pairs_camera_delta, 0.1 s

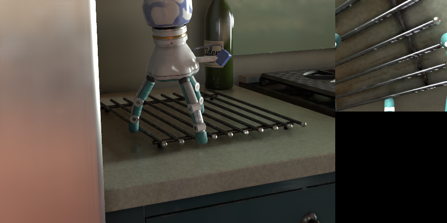R 18 21 1012, 9 93 34, -52 34 -78, 142, tips 0 -82 147, 71 41 147, -71 37 147. Camera 283, -2 -97 -23

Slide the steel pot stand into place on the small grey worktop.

position x=+2 y=+1 z=+0 rotation rx=+0.0 ry=+0.3 rz=+0.0 grip=-12 thumb thumb_x=+0 thumb_y=+0 thumb_z=+0 index index_x=-6 index_y=-2 index_z=+2 middle middle_x=+8 middle_y=-2 middle_z=+3
